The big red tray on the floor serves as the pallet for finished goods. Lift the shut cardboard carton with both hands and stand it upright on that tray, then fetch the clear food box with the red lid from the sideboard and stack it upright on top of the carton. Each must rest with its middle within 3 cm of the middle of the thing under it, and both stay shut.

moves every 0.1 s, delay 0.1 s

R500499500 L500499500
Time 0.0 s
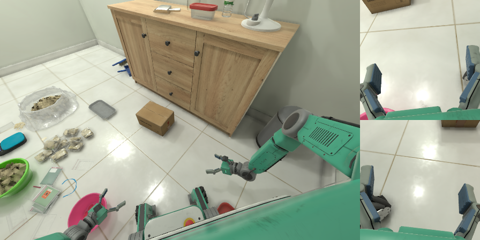C551 R550702323425553540556519580116e607591310 L411713280540546580589500455116e372608216

R500501500 L500502500
R500508500e499509500 L500508500e500509500
R500514499e500516500 L500514499e499516499
R500516499e501518501 L500516499e498518499
R500510501e501512501 L500510500e498512500
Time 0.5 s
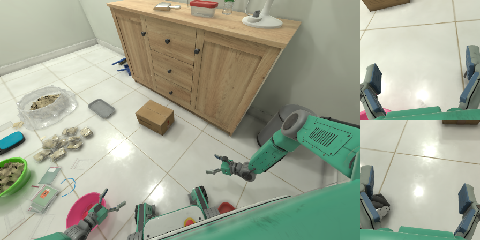C551 R550703322425554539556520580116e607590310 L411713280540546579589500455116e373607216

hold
R500499500
hold
hold
hold
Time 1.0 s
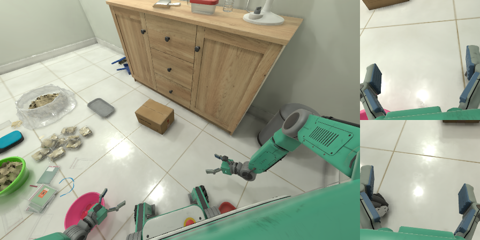C551 R550702323425553540556519580116e607591310 L411712280540546580589500455116e372607216

R497495501504495496460 L492490498495506500500
R493491503508490492460 L482480496489512500500
R490489506512486489460 L472471494484518500500
R489489506513483486500 L470468489481521500500e464445524
R487489507515481485460 L466466486479523501500e471444529
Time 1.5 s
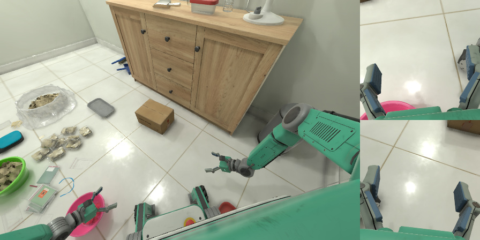C551 R547699324427558535544502590095e607587313 L403704278553558562579491440116e362596221

R485491509516480484460 L464466482477525501500e479446532
R485495510517479483460 L461465479476527501500e489449541
R483499512518478482460 L460466473474528501500e499455547
R482505513518478482460 L460466472474528501500
R482512514515481484460 L465471473476525501500
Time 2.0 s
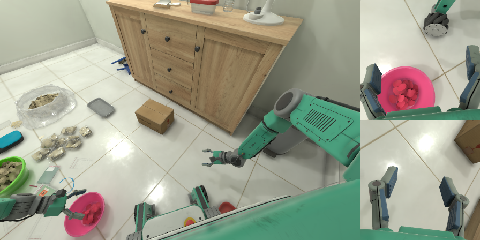C551 R539697330435570528503465594056e598578321 L384687267568573505547462420116e352568238

R485516513512485487464 L471477477480521501500
R488516510508490491500 L480483482485516501500
R492513506504495495500 L487488488490511501500
R496506503 L494493493
hold
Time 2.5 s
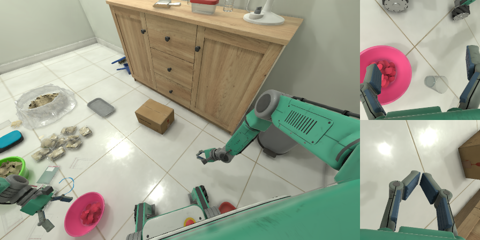C551 R532705335442577527477453585004e583580324 L372678258563570466524441423116e358561252

hold
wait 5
R501498500 L501497500
L502497499
hold
hold
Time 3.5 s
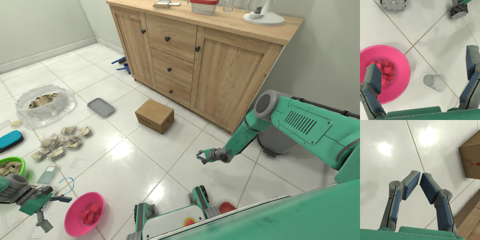C551 R533705335442577527478453585004e583581324 L373678257563570466524441423116e358560253

L506502511505500501460
L514507524512501503460
L524513537519501506460
L531517545524501508500
L537520549527501508460
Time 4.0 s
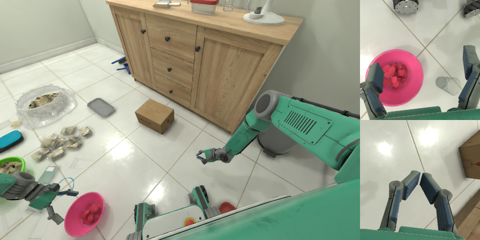C551 R533705335442577527478453585004e583581324 L378682266559577476525454415101e358559254

L539521548528501508460
L541521544529500508460
L544521542529500508460
L546523538528500508460
L547523535527500508460
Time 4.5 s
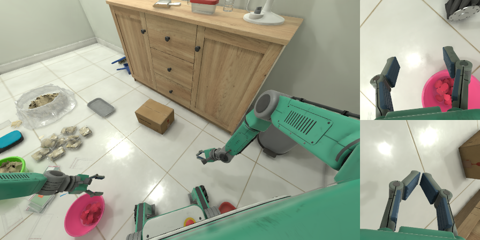C551 R532705335442577527478453585004e583581324 L399694291548586517526504404058e360568252

L541519528524500507471
L533515521520500506500
L524511514515500505500
L517508509511500503500
L509503505
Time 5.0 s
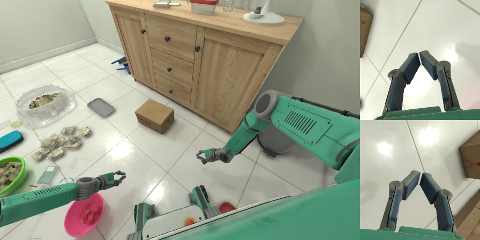C551 R532705335442577527478453585004e583581324 L419704305538579548522542412003e366593239

L503501500502499501500
hold
hold
hold
B502501496
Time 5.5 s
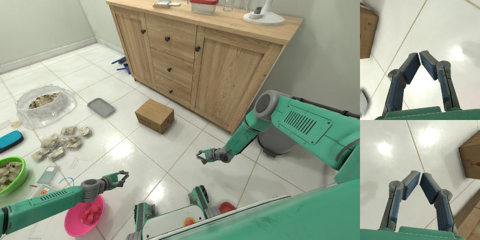C551 R532705335442577527478453585004e583581324 L421705306537577552522547415003e368597235

B506503488
B511505478
B515507470
B519509462
B523511454
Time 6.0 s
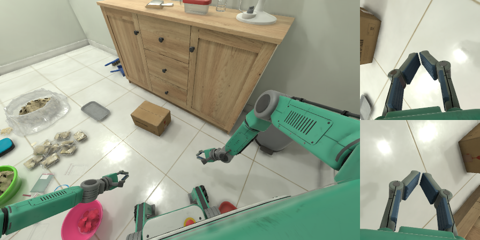C551 R532705335442577527478453585004e583581324 L421705306537577552522547415003e368598235

B527512446
B531513439
L500498500 B534515433
B537516428
B539516424
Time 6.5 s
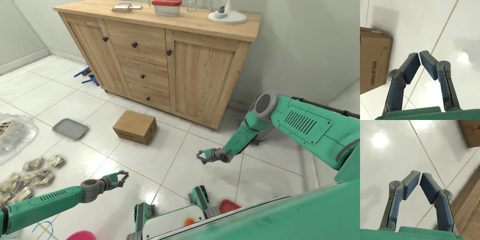C551 R532705335442577527478453585004e583581323 L421705306537577552522547415003e368597235

B540517420
B541517418
B542517417
B543518416
B542518416
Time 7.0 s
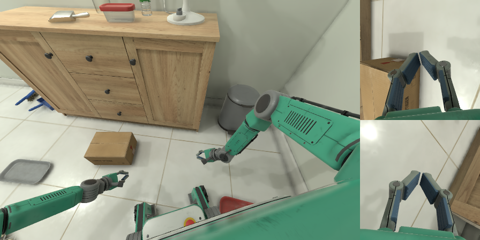C551 R533705335442577527478453585004e583581324 L422705306537577552522547415003e369597235

B542517417
B541517420
B539516424
B536515428
B533514433
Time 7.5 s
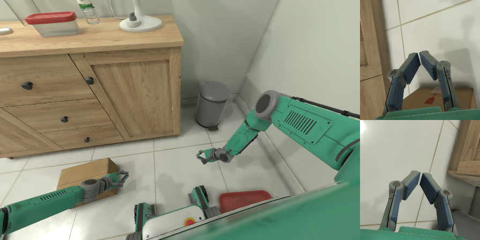C551 R533705335442577527478453585004e583581323 L422705306537577552522547415003e369597235

B531514439
B527513446
R500498500 B523511453
B519509461
B516507469
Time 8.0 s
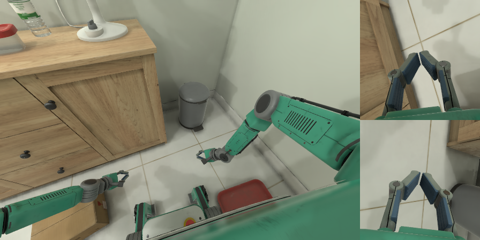C551 R533705335442577527478453585004e583581324 L422705306537577552522547415003e369597236

B511505478
B506503487
hold
hold
hold
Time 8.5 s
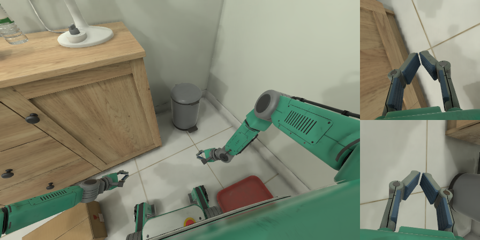C551 R533705335442577527478453585004e583581324 L422705306537577552522547415003e369597236

hold
B499501500
B494507501
B486516502
B478526504
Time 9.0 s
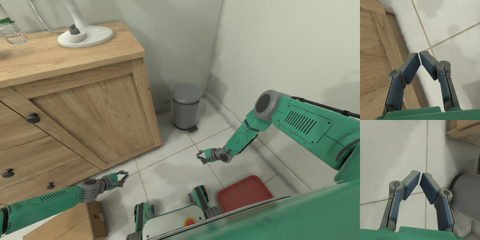C551 R532705335442577527478453585004e582580323 L421705305537577552522547415003e368597235

B470535505
B464542507
B460546507
B458547508
B457547508
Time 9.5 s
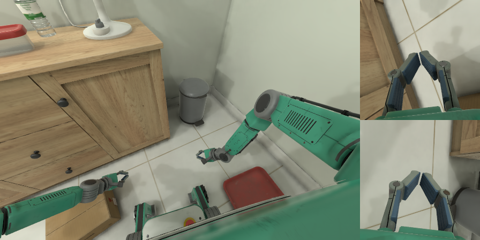C551 R532705335442577527478453585004e580580321 L421705306537577552522547415003e366597232

B459545507
B463542506
B468536506
B475528505
B484518503
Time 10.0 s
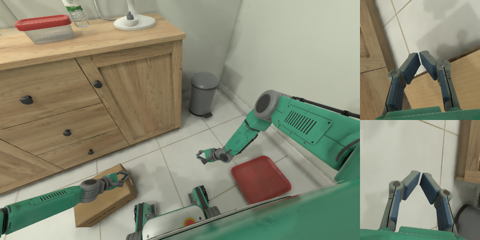C551 R533704336442577527478453585004e583581323 L422705306537577552522547415003e368597234

B492509502
hold
hold
hold
hold
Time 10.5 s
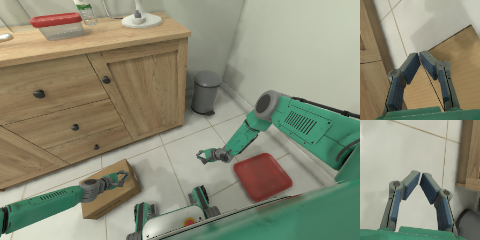C551 R533705335442577527478453585004e584581324 L422705306537577552522547415003e369597236

hold
B501501503
L500498500 B503508513
B507518528
B511530544
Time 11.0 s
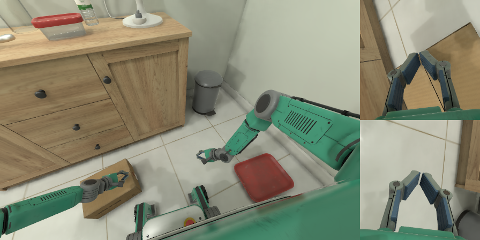C551 R531705335441576527478453585004e578581325 L420704306536577552522547415003e365597233

B514539557
B515545565
B516547569
B515545568
B514540563
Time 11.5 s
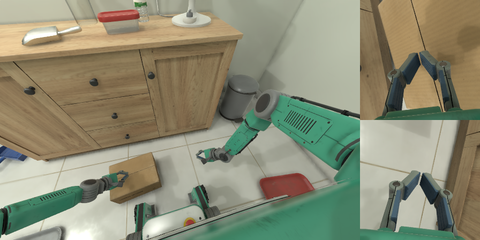C551 R532705335442577527478453585004e577580326 L421705306537577552522547415003e365597232

B512533552
B509523538
B505513521
hold
R502500500
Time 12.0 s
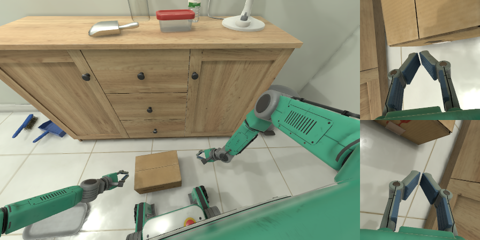C551 R534705335442577527478453585004e585581324 L423705306537577552522547415003e370597236

hold
hold
hold
R491509496500502500500 L493510503500502500500 B500500500
R481521492500504500500 L486522507500504500500
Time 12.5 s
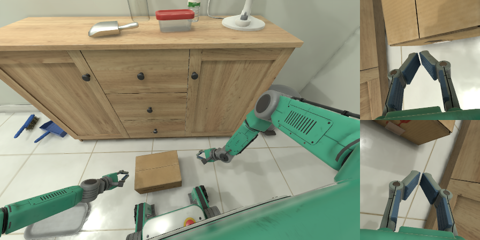C551 R532705335442577527478453585004e583581323 L421705306537577552522547415003e368597236

R472530488500504500500 L487530510500504500500
R467532487501504500500 L491532511500504500500
R462532487501504500500 L501532510501504500500
R461528489500504500500 L510529509501503500500
R467521492 L516522506
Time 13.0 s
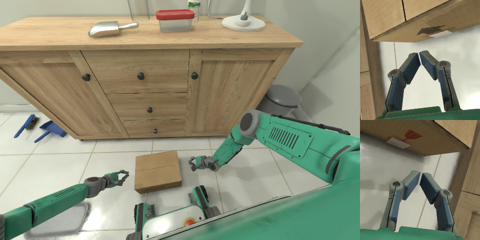C551 R515722329444576532484453587004e566600311 L418722311542576549516548413003e387612239

R476514494 L516513505
R484508496 L513508503500500501500
R489504497 L510504503
R494501499 L505501501
hold
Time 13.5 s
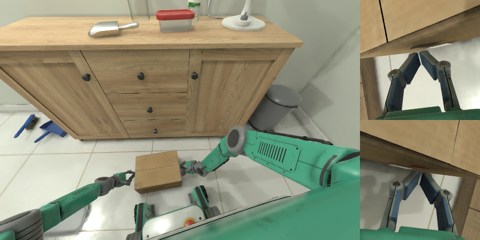C551 R505728327444577532485453587004e560605305 L424728314542576549515548413003e396616241

L500498500
hold
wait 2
R499499500 L502498500
R496499500 L504498500
R494499499 L506498500
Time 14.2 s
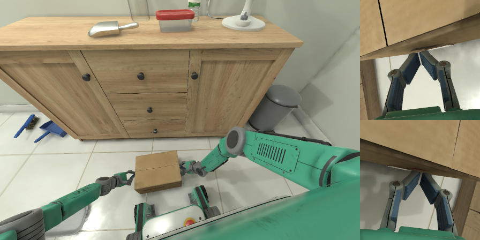C551 R505728327444577532485453587004e559606304 L425729314542576549515548413003e396616241

R493498498 L507498501
R492498498 L509498501
R492498498 L510498501
R492498498 L510498501
R491498498 L511498501
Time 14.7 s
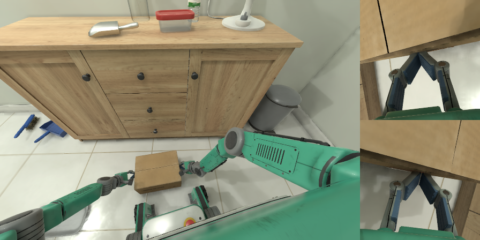C551 R503729327445577533486453587003e558606304 L426729314541577549515548413000e396616242

R490497498 L511497502
R490495498 L512495502
R490488498 L512487502
R490477498 L513476501
R490469498 L513469501
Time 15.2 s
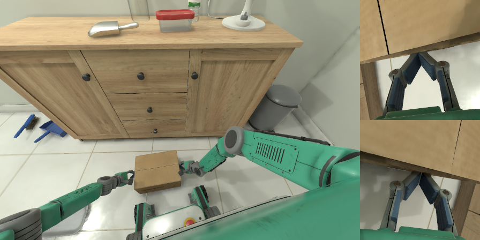C551 R503727327446577533485453587002e558604306 L426727314540577549515548413000e393614242

R490466497 L513467501
R490470497 L513470501
R490478498 L513478501
R491486498 L514487501500502497500
R491492498 L514493501
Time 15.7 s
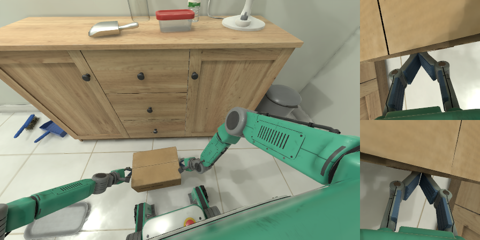C551 R503713327446577533486453587002e558591317 L426713314539577549515548413000e379603244

hold
hold
hold
B500499498
B499495491
B498489482
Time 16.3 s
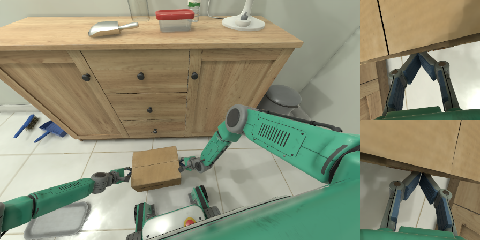C551 R503712327446577533486453587002e559590317 L426713314540577549515548413000e379603244

B497483472
B496477463
B494472454
B493468446
B492464439
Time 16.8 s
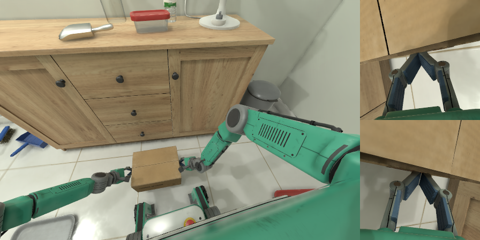C551 R504712327446577533485453587002e560590317 L427713314540577549515547413000e379602244

B491460432
B490457427
B489455423
B489453420
B488452417
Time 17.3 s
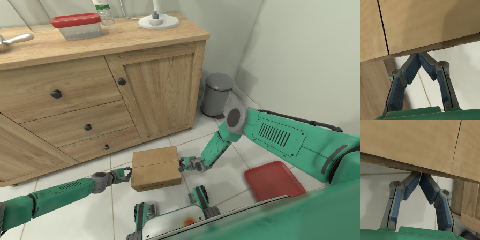C551 R504712327446577533486453587002e559590317 L427713314540577549515547413000e379602244

B488451417
B488452418
B489453419
B489455422
B490457427
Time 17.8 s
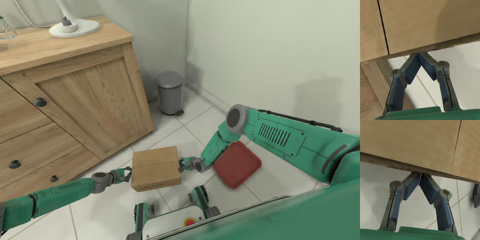C551 R503712327446577533486453587002e558590317 L426713314540577549515547413000e378602244

B491460432
B492464438
B493468445
L512497501 B494472453
B496477461
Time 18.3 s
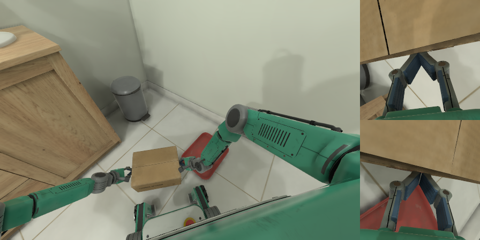C551 R503712327446577533486453587002e558590317 L425713314540578549515547413000e378602244

B497483471
B498489481
R489497497 B499495490
hold
hold
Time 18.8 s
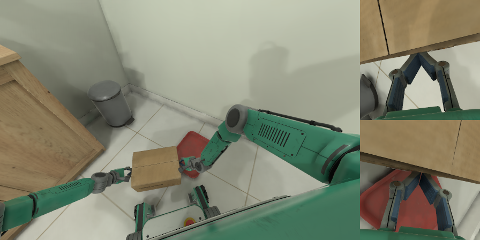C551 R502713327445577533486453587002e557590317 L425712314540578549515547413000e377602244

L513497501
hold
hold
R491497498
B502496499
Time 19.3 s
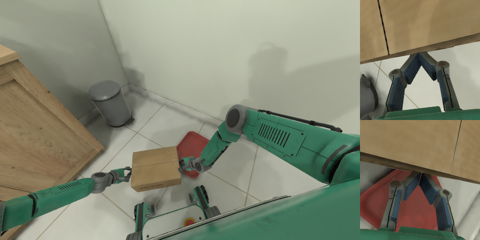C551 R503712327446577533486453587002e558590317 L426713314540577549515547413000e378602244

B508488498
B516476497
B523464496
R492498498500499502500 B528455495
B531450494
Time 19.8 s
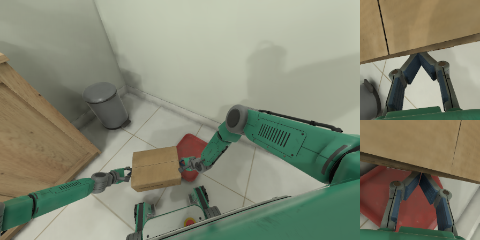C551 R505712327446578533485453587002e561590318 L428713315540577549515548413000e380602245

B533448493
B533448493
B532450493
B529455494
B524463495
